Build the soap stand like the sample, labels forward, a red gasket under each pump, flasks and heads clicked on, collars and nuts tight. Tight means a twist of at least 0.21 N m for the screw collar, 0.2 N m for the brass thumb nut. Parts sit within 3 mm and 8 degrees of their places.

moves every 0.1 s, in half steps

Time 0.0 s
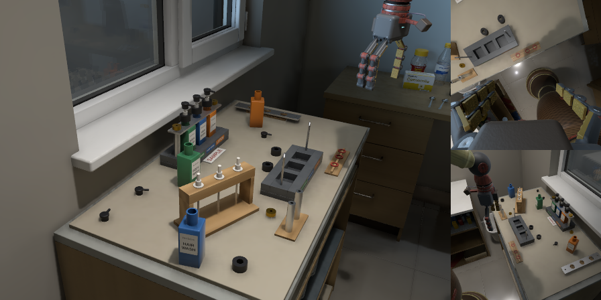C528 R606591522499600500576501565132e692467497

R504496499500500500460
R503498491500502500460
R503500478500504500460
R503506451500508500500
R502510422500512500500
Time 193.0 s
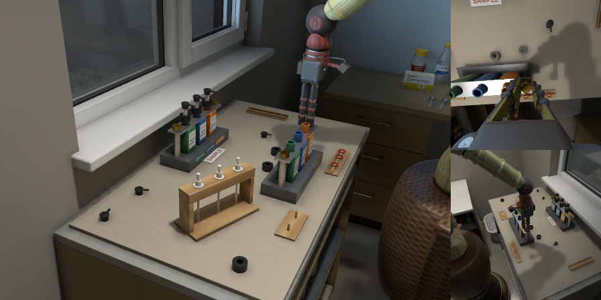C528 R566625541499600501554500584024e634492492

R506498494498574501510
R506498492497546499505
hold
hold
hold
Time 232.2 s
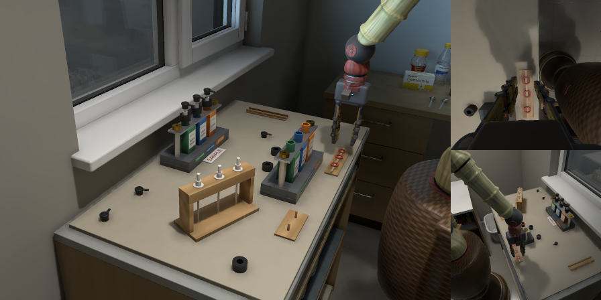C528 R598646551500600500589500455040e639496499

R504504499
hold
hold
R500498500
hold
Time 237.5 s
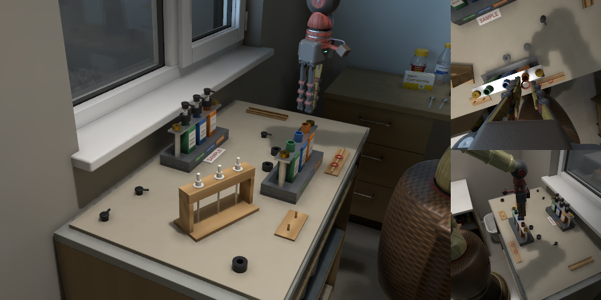C528 R562610530499600501570500572023e642489485

hold
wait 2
R502512499
R502530499
R504544499
R502542499
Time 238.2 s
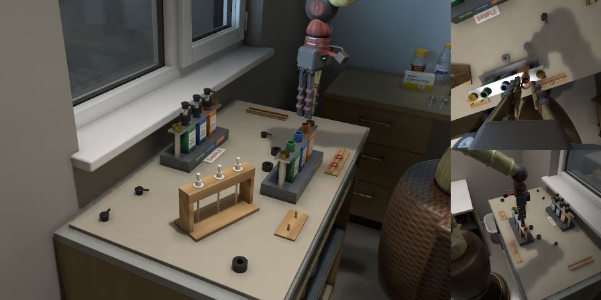C528 R562615530499600501570500572023e639490486

R504532499
R504520499
hold
hold
hold
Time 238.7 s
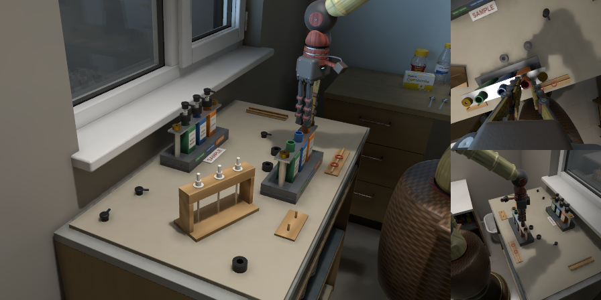C528 R562620530499600501570500572023e637491487

R504498499500500500509
hold
hold
hold
hold
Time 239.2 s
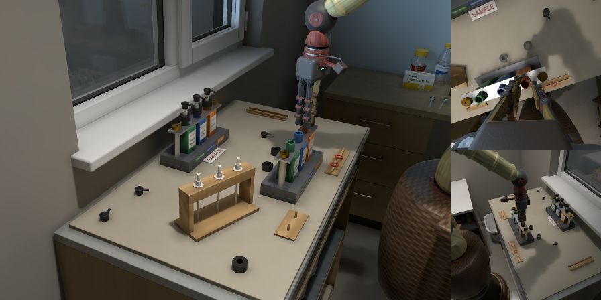C528 R562621530499600501570500572030e637491487

hold
hold
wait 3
R503482501
R504466501500496500508
R512448505500482500500
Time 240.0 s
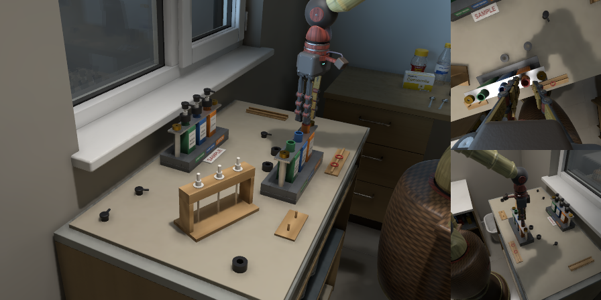C528 R562616530499600501568500573032e638490486

R525444506500462500500
R540466514500436500500
R554498518500414500500
R560520523499402498500
R560522523499398498500
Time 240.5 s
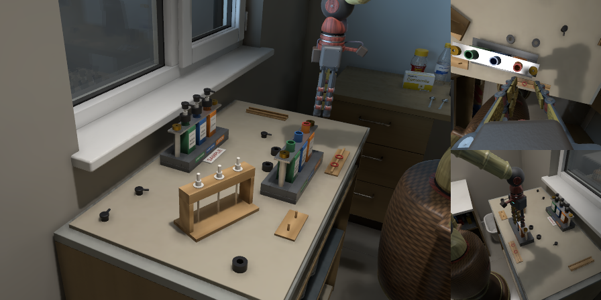C528 R572613533499600500517500599040e646489483

R560520523499396498500
R561522520500398500500
R563528519500398500500
R561538520500400500500
R552568519502410499500
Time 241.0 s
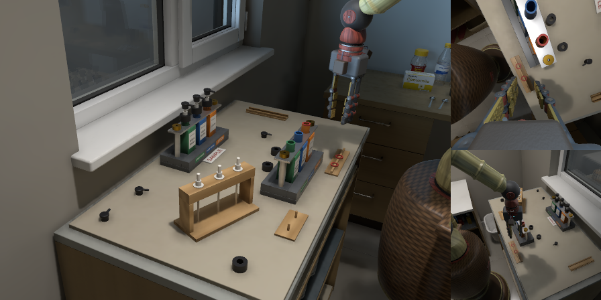C528 R589622539499600499428499569040e650489483

R543596515502426499500
R528602508502452499500
R514588504500476500500
R508564499
R506540498
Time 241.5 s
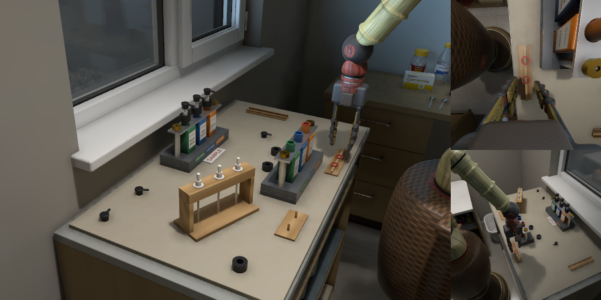C528 R593644541499600499410500544040e640494494

R501518497503500501500
R501508497
R502502499
R503500501
hold
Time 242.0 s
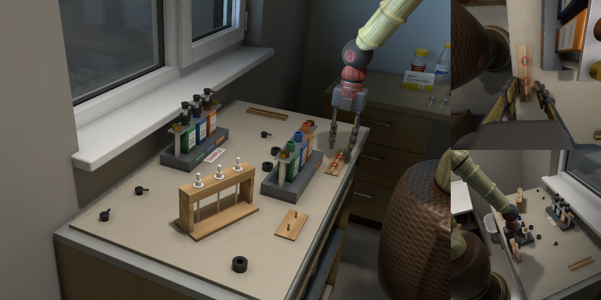C528 R593646541499600500410499544040e638495495

hold
hold
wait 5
R504506499
R504516499
R504526501
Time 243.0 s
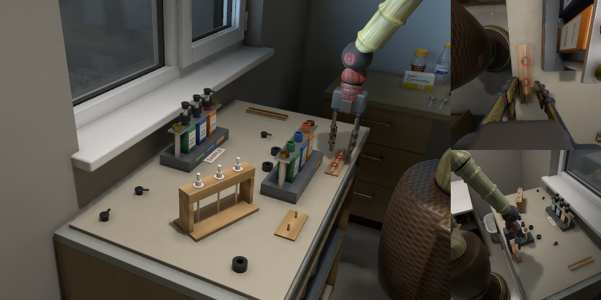C528 R593649541499600500410499544040e637496496

R503528501
R503520501
R502508499
hold
R504498499
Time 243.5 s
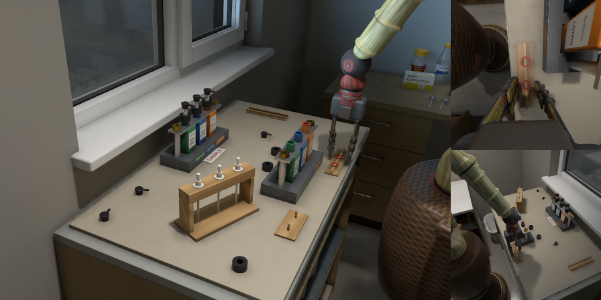C528 R594653541499600500410499544040e635498499

hold
R503498501500500500481
R502498499
R502498499
hold
hold
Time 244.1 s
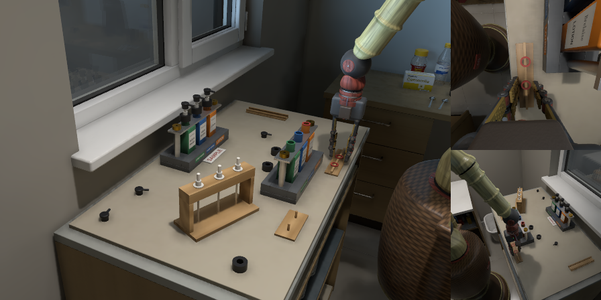C528 R594653541499600500410499544029e635498499

hold
hold
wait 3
R502482499
R502464499
R499436498500502500500
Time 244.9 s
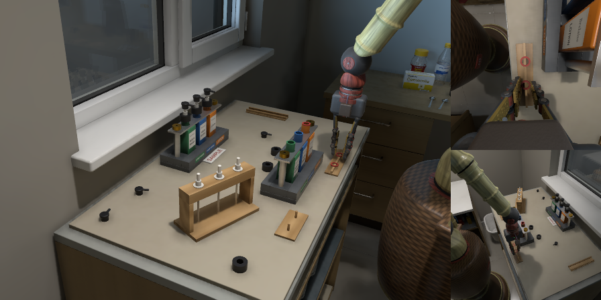C528 R593651541499600500410499544022e636497497

R494414496500508500500
R484400489500516500500
R472400480500528500500
R451404466500544500500
R432410453497560499500
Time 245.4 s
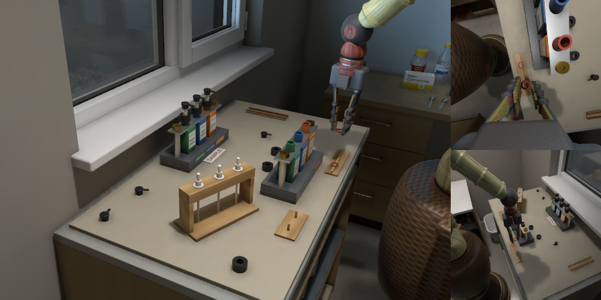C528 R587627537499600501421499561022e647490484

R414420444498574501500
R408430437498582501500
R407436435498584501500
R410438437498582501500
R423448445498570501500
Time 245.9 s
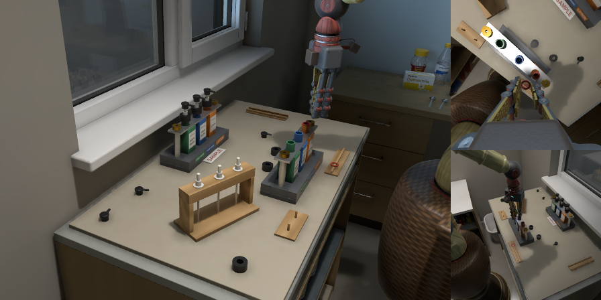C528 R564609522500600501477499597022e646488481

R440462457499556503500
R462492473499536503500
R480516483499520503500
R494524494498508501500
R499516498
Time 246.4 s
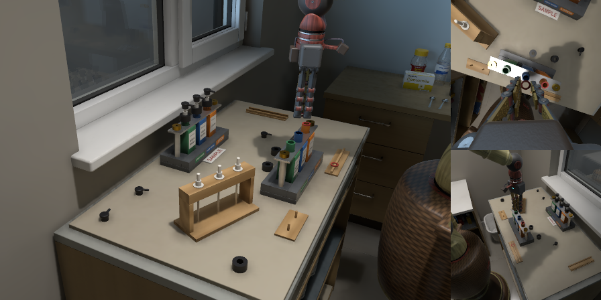C528 R554608515500600500507500600022e640489482

R502506499
hold
hold
hold
hold
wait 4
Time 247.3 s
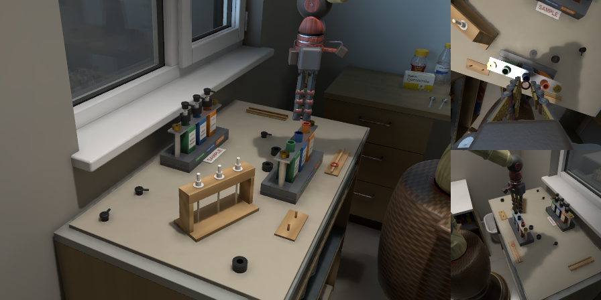C528 R554609515500600500507500600022e640489482

R504514501
R504530501501500502500
R504542501499500503500
R503542501
R504534501
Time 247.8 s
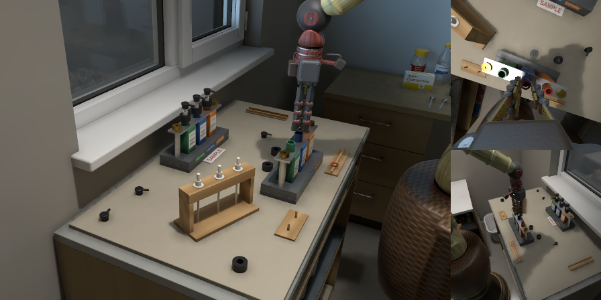C528 R554619515499600499507501600022e636491484

R504520501501500502500
R504506499
hold
Re487496504
hold
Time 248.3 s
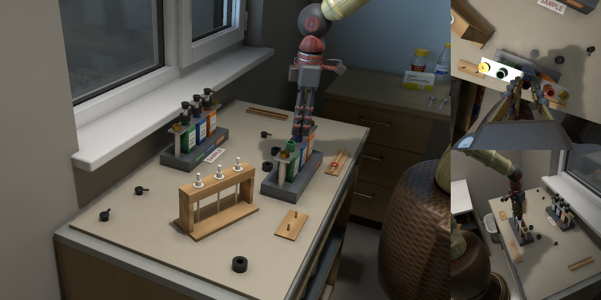C528 R555621515498600500507500600022e635491484

hold
R501496502
hold
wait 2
R503498501500500500509
hold
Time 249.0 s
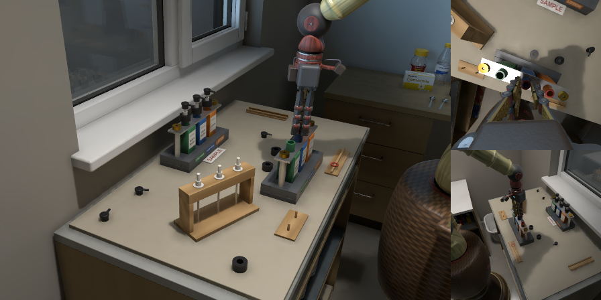C528 R554621515498600500507500600022e635491485

hold
R504496499
hold
hold
hold
hold
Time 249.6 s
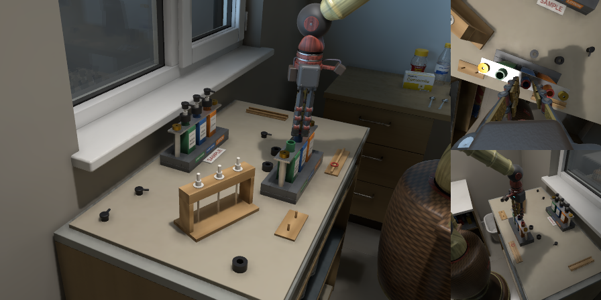C528 R554621515498600500507500600031e635491485

R502484499
R504470501500498500500
R517462507500486500500
R534464514500468500500
R557476521500444500500
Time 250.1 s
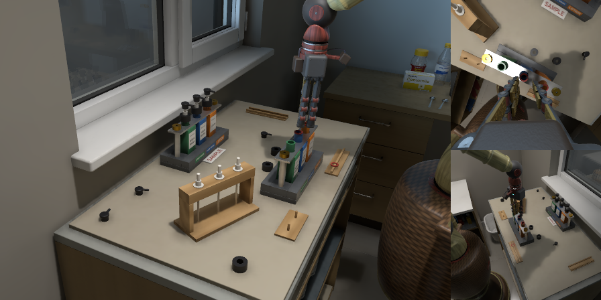C528 R558614517498600500492500600031e640489483

R575488530502426499500
R588498537502412499500
R592506537501406497500
R590534536501408497500
R582564532501416497500
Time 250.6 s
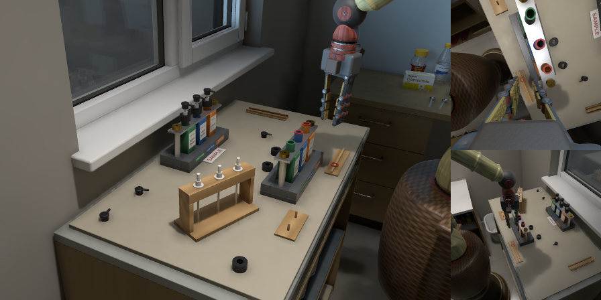C528 R578616525498600499429499571031e652488480

R560596523501438497500
R538610513501462497500
R519604506502482499500
R509584501502492499500
R506556498
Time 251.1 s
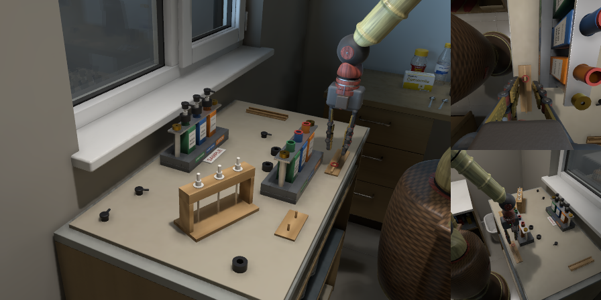C528 R586642529500600499410500544031e641493488

R503534497
R504516499
R502508499
hold
R502500499
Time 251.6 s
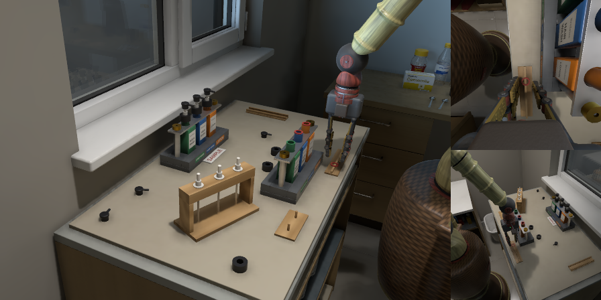C528 R587646529500600500410500544031e637494491

hold
hold
R503498501
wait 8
R504506499500500500503
R504514499
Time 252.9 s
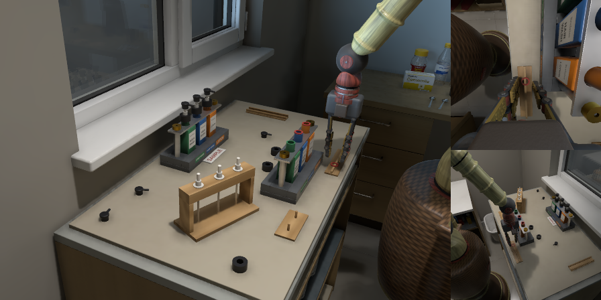C528 R587647529500600500410500544031e637495491

R504524499
R504526501
R504520501
R502510499
hold
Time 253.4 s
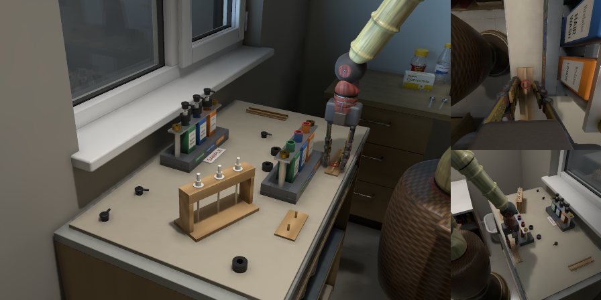C528 R587653529500600500410500544034e633497494

hold
hold
R504498501501500502486
hold
Re489498510
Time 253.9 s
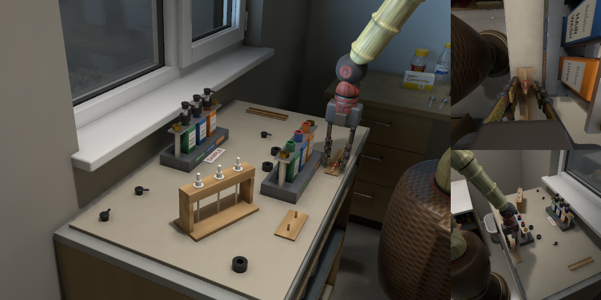C528 R587653529499600500410499544034e633497494

R502496499
hold
hold
hold
hold
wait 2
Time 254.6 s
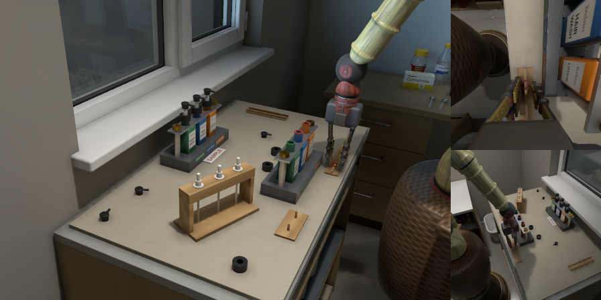C528 R587653529499600500410499544022e632496494

R502482499
R502464499
R499434498500504500500
R494412494500510500500
R483398487500520500500
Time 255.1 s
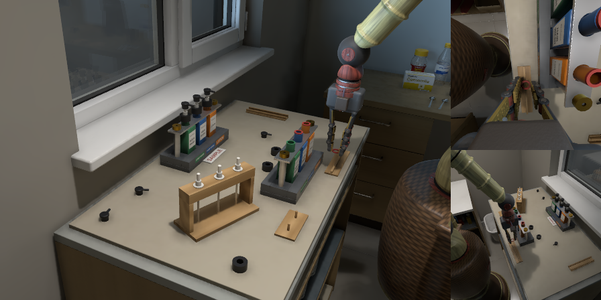C528 R586639528499600501412499548022e640492488

R472398478499532498500
R448404462499552498500
R427412450498570501500
R413424438498584501500
R407432434498592501500
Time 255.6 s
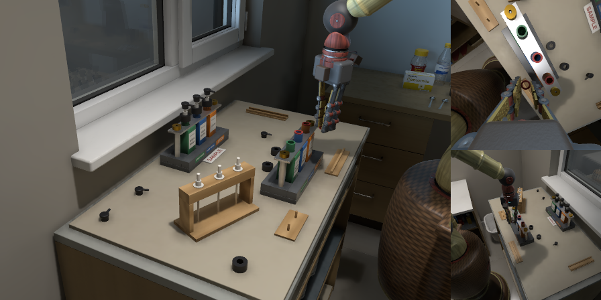C528 R569617516499600501451499587022e648488481

R406436430500594500500
R411440432500592500500
R422448441499580503500
R439462455499564503500
R461490471499542503500
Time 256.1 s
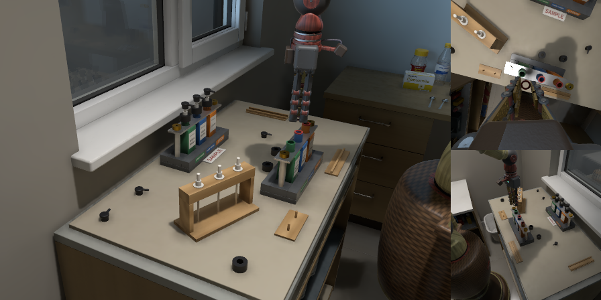C528 R549605502500600501517499598022e640488480

R480516483499524503500
R494524494
R499516498498504501500
R504506499
hold
